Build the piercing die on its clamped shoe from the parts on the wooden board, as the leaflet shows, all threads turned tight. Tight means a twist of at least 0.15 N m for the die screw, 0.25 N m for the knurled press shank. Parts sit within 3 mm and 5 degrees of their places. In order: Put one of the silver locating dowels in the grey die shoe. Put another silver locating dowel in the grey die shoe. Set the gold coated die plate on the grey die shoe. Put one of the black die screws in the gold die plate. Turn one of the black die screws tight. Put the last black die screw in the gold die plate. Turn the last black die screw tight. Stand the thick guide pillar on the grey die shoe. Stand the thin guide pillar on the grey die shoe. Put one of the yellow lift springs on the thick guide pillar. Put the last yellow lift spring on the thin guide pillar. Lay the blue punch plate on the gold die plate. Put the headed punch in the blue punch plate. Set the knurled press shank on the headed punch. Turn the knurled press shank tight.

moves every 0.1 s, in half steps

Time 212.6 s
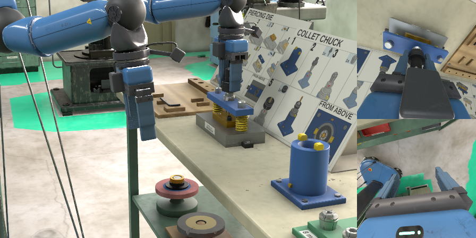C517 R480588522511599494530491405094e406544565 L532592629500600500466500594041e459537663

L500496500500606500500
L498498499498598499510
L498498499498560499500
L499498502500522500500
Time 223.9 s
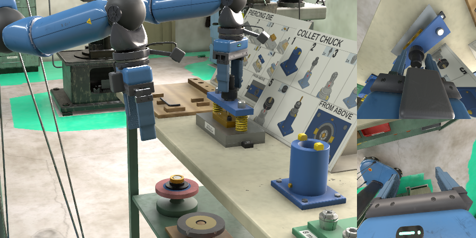C517 R480588522511599494530491405094e406544565 L531592629500600500560500580051e459537663

L500500500500500500460
L500498500500500500460
L500498500500500500460
L500500500500500500460
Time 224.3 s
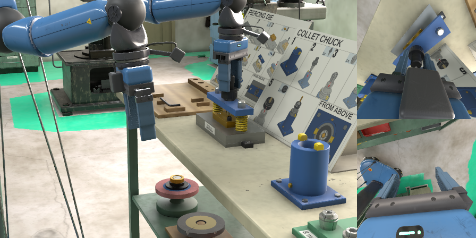C517 R480588522511599494530491405094e406544565 L532592629500600500560500580041e459537663

L500500500500500500490
L500500500500500500490
L500500500500500500490
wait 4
L500500500500548500500
L500500500498594499500
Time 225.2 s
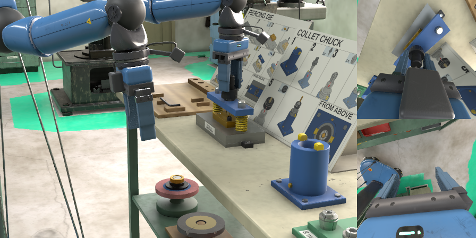C517 R480588522511599494530491405094e406544565 L532592629500600500571500570041e459537663

L500500500498608499500
L500500500500608500500
L500500500500610500500
L500500500500610500500
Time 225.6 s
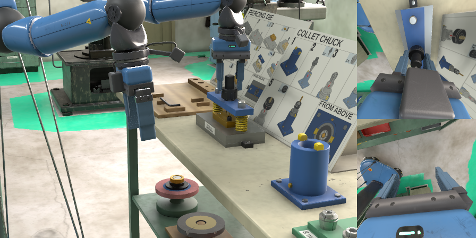C517 R480588522511599494530491405094e406544565 L531592629500600500600500495041e459537663

L500500500498610499500
L500500500498608499500
L502500501498608499500
L502500501499610497500
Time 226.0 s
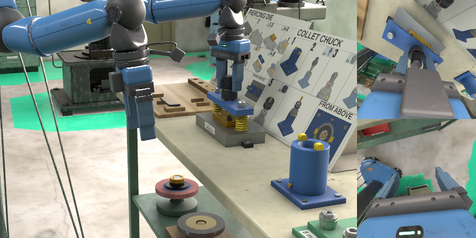C517 R480588522511599494530491405094e406544565 L531592629499600500563500423041e459537663

L502500501499610497500
L503500499498610499500
L503500499498608499500
L501500498498610499500
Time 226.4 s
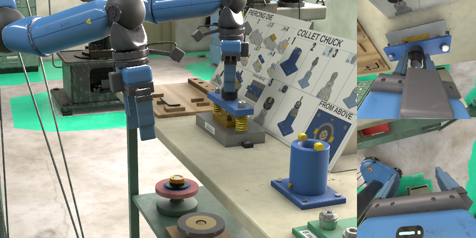C517 R480587522511599494530491405094e406544565 L531592629500600500485500401041e459537663

L501500498498610499500
L501500498498610499500
L501500498498608499500
L501500498498608499500
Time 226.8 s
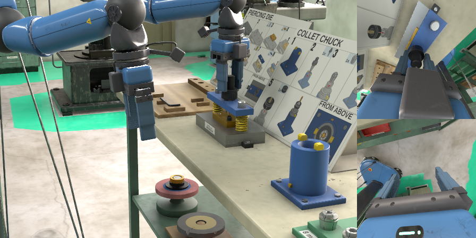C517 R480587522511599494530491405094e406544565 L531592629500600500416500445041e459537663

L501500498500610500500
L501500498500610500500
L499500497500610500500
L499500497500608500500
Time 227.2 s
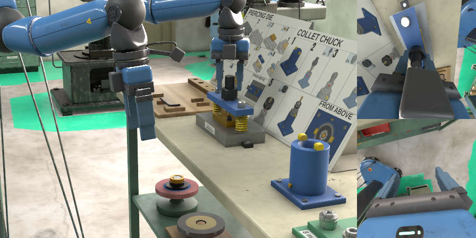C517 R480587522511599494530491405094e406544565 L531592629500600500403500526041e459537663

L499500497500610500500
L499500497500610500500
L499500497500610500500
L498500499500610500500
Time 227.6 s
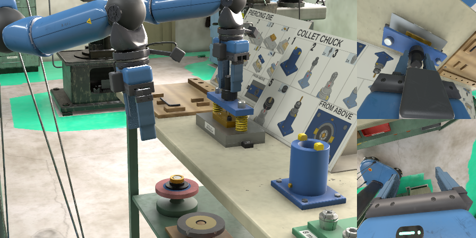C517 R480588522511599494530491405094e406544565 L532592629500600500454500589041e459537663

L498500499500608500500
L498500499500602500510
L498500499500564500500
hold
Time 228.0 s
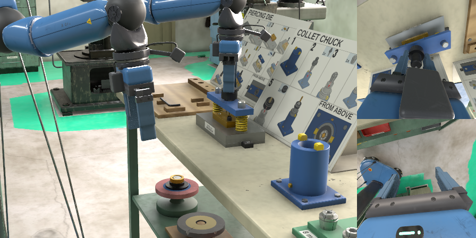C517 R480588522511599494530491405094e406544565 L532592629500600500519500598041e459537663

hold
L500500500500500500500
hold
L500498500500492500500
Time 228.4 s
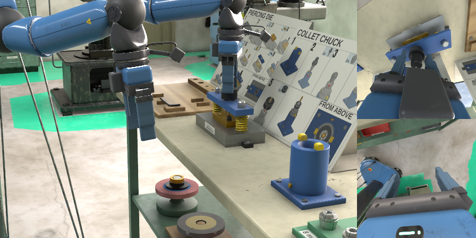C517 R480588522511599494530491405094e406544565 L531592628500600500522500598051e459537663

L500498500500452500500
L500500500500412500500
L499500502500396500500
L499498502500392500500
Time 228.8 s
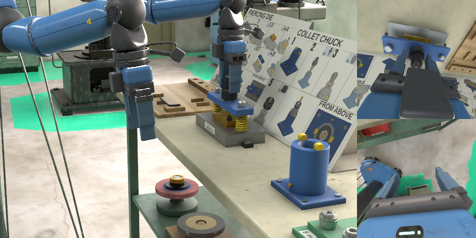C517 R480588522511599494530491405094e406544565 L531592629500600500458500591051e459537663

L500498500500390500500
L500500500500390500500
L500500500499392502500
L500500500499392502500
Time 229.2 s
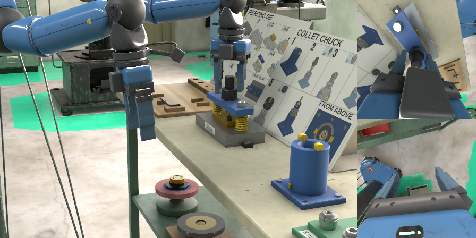C517 R480588522511599494530491405094e406544565 L531592629500600499404500530051e459537663

L500500500500390500500
L500500500500390500500
L498498499500392500500
L497498501500392500500
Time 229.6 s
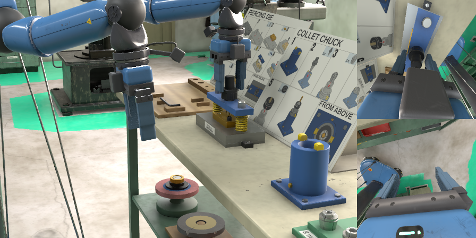C517 R480588522511599494530491405094e406544565 L531592628500600500414500449051e459537663

L499500502500390500500
L500500500499390502500
L500500500499392502500
L500500500500392500500
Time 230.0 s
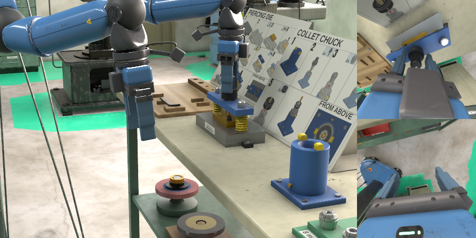C517 R480588522511599494530491405094e406544565 L531592629500600499480500402051e459537663

L500498500500390500500
L500498500500390500500
L500500500499390502500
L500500500499392502500
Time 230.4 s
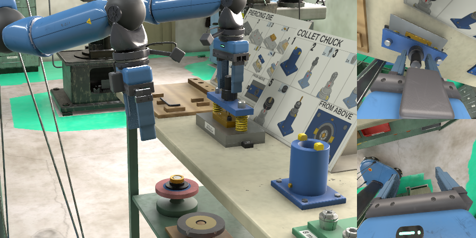C517 R480588522511599494530491405094e406544565 L531592629500600499560500420051e459537663

L499498502500392500500
L499498502500390500500
L498500499500390500500
L500500500500392500500
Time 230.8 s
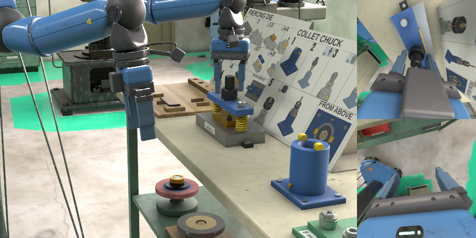C517 R480588522511599494530491405094e406544565 L531592629500600500600500491051e459537663

L500500500500392500500
L500500500500390500500
L500498500500390500500
L500498500500398500500
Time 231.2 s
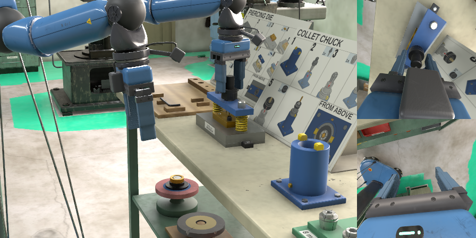C517 R480588522511599494530491405094e406544565 L531592629500600500574500567051e459537663

L500500500500438500500
L500500500500480500500
hold
L498498499500500500460
L497498501500500500460
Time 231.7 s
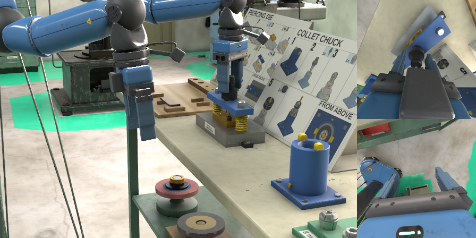C517 R480588522511599494530491405094e406544565 L532592628500600500560500580051e459537663

L499500502500500500460
L500500500500500500460
L500500500500500500490
L500500500500500500490
L500500500500500500490
hold
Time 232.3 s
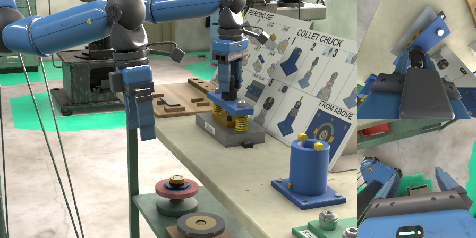C517 R480588522511599494530491405094e406544565 L531592629500600500560500580041e459537663

hold
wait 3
L500500500500546500500
L500500500500594500500
L500500500500608500500
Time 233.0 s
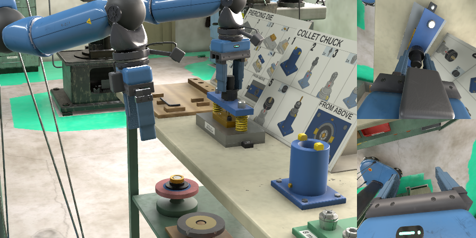C517 R480588522511599494530491405094e406544565 L531592629500600500589500545041e459537663

L500500500500608500500
L500500500500610500500
L500500500500610500500
L500500500500610500500
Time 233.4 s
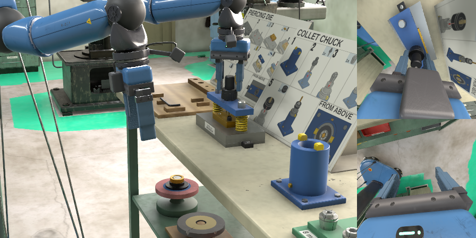C517 R480588522511599494530491405094e406544565 L531592629500600500593500464041e459537663

L500500500500610500500
L500500500500608500500
L500500500500608500500
L500500500498610499500
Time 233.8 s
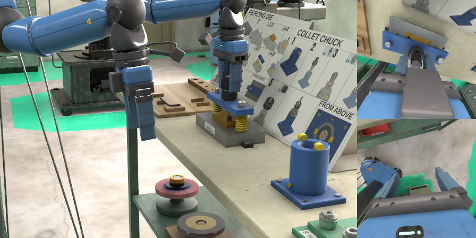C517 R480588522511599494530491405094e406544565 L531592629500600500536500407041e459537663

L500500500498610499500
L500500500500610500500
L500500500500610500500
L500500500498610499500
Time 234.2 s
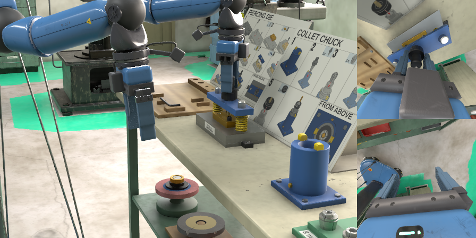C517 R480588522511599494530491405094e406544565 L531592629500600500455500411041e459537663

L501500498498610499500
L501500498500610500500
L500500500500610500500
L500500500500610500500
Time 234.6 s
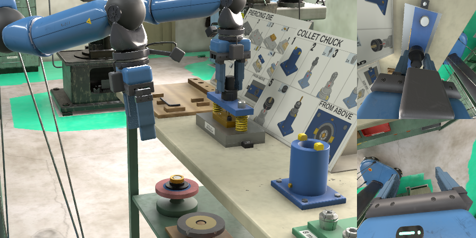C517 R480588522511599494530491405094e406544565 L531592629500600500403500474041e459537663

L500500500500608500500
L500500500500608500500
L500500500500610500500
L500500500500610500500
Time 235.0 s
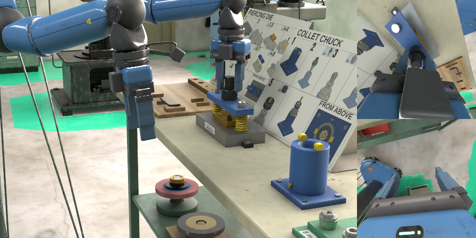C517 R480588522511599494530491405094e406544565 L531592629500600500416500554041e459537663

L500500500500610500500
L500500500500610500500
L500500500500608500500
L500500500500608500500
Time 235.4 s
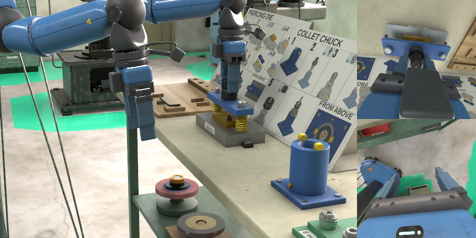C517 R480588522511599494530491405094e406544565 L531593629500600500474500596041e459537663

L500500500498602499510
L500500500498564499500
L498500499500522500500
hold
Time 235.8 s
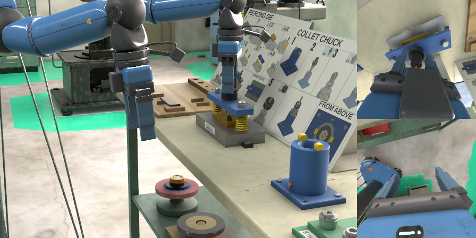C517 R480588522511599494530491405094e406544565 L531593629500600500523500597051e459537663

L500500500500492500500
L500500500500454500500
L500500500500412500500
L500498500500394500500
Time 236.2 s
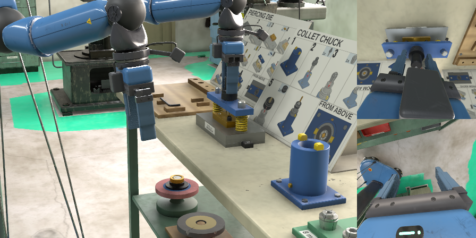C517 R480588522511599494530491405094e406544565 L531593629500600500478500597051e459537663

L500498500500392500500
L500500500500392500500
L500500500500392500500
L500498500500392500500
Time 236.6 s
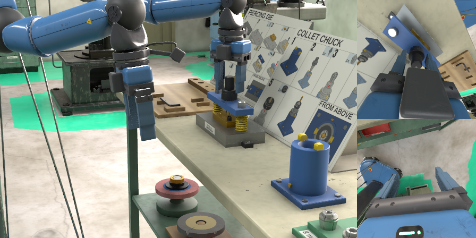C517 R480588522511599494530491405094e406544565 L532593629500600500413500549051e459537663

L499498502500392500500
L499500502500392500500
L500500500500392500500
L500500500500392500500
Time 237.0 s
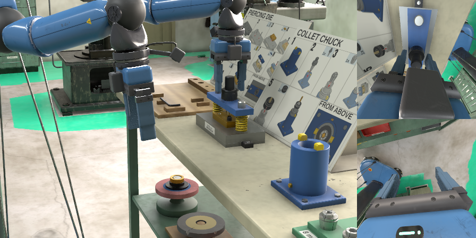C517 R480588522511599494530491405094e406544565 L532593629500600500405500469051e459537663

L500500500500392500500
L498500499499392502500
L498498499499392502500
L500498500500392500500
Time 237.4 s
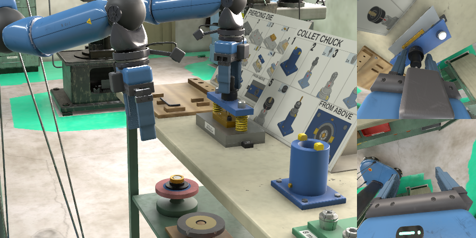C517 R480588522511599494530491405094e406544565 L531593629500600500458500409051e459537663

L500498500500392500500
L499500502500392500500
L499500502500400500500
L500500500500438500500
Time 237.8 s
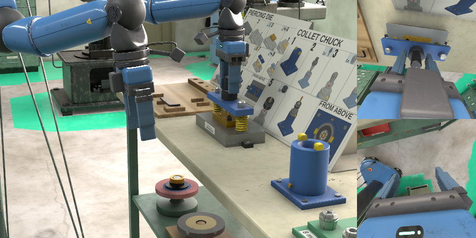C517 R480588522511599494530491405094e406544565 L531593629500600500532500405051e459537663

L500500500500478500500
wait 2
L500498500500502500496
hold
L500500500500500500500
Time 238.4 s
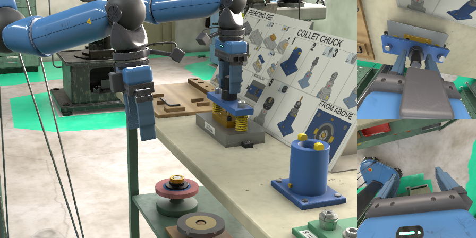C517 R480588522511599494530491405094e406544565 L532593629500600500536500407047e459537663

L500500500500500500496
hold
L498498499500500500496
hold
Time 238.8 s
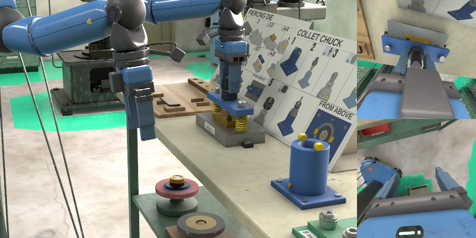C517 R480588522511599494530491405094e406544565 L532593629500600500536500407041e459537663

L498498499500500500496
hold
hold
L498498499500508500500
L498498499500546500500
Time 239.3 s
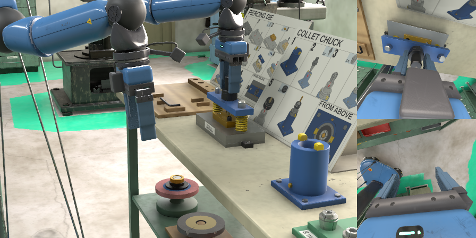C517 R480588522511599494530491405094e406544565 L532593629500600500534500406041e459537663

L498498499500586500500
L498498499500604500500
L500498500500608500500
L500498500500608500500
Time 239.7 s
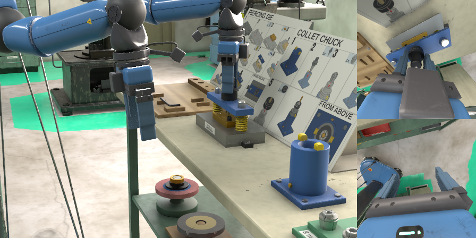C517 R480588522511599494530491405094e406544565 L532593629500600500462500408041e459537663

L500498500500608500500
L500498500500610500500
L500498500500608500500
L500498500500608500500
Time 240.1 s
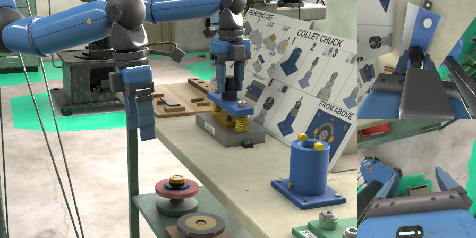C517 R480588522511599494530491405094e406544565 L531593629500600500406500466041e459537663

L500498500500608500500
L500498500500608500500
L500498500500608500500
L500498500498610499500
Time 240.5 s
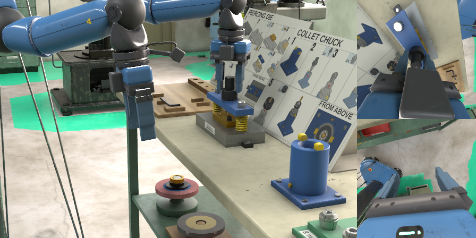C517 R480588522511599494530491405094e406544565 L531593629500600500411500546041e459537663

L500498500498610499500
L500498500500608500500
L500498500501608498500
L500498500501608498500
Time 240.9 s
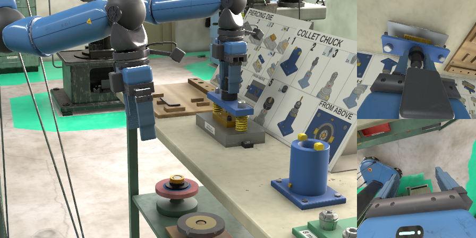C517 R480588522511599494530491405094e406544565 L531593629500600500474500597041e459537663

L500498500500600500500
L500498500500564500500
hold
hold
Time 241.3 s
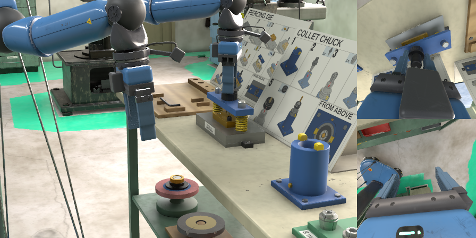C517 R480588522511599494530491405094e406544565 L531593629500600500522500597041e459537663

hold
L500498500500500500511
hold
hold
L500500500
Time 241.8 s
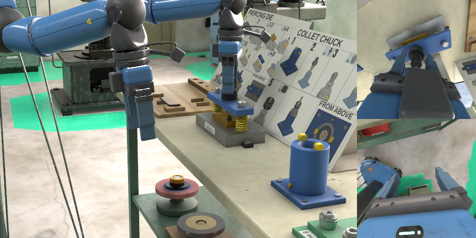C517 R480588522511599494530491405094e406544565 L531593629500600500523500597052e459537663

hold
hold
hold
L500500500500454500500
L500500500500406500500
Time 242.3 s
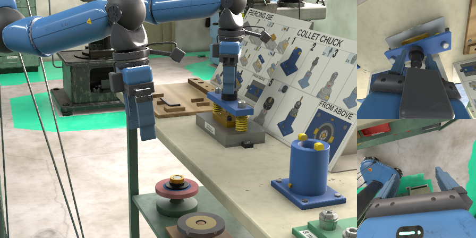C517 R480588522511599494530491405094e406544565 L531593629500600500508500600052e459537663

L500500500500392500500
L499500502500392500500
L497502501500390500500
L498502499500390500500
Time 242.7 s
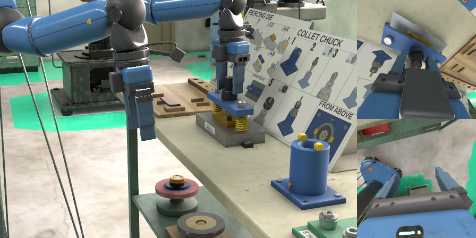C517 R480588522511599494530491405094e406544565 L531593629500600500432500573052e459537663

L500502500500392500500
L500504500500392500500
L500504500500390500500
L500504500500390500500
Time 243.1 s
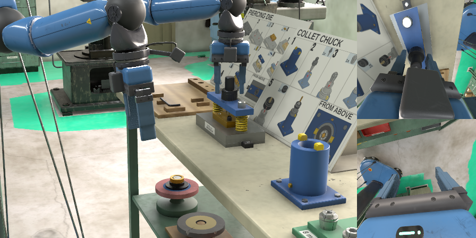C517 R480588522511599494530491405094e406544565 L531594629500600500400500498052e459537663

L500504500499392502500
L500504500499392502500
L500504500500392500500
L500504500500390500500
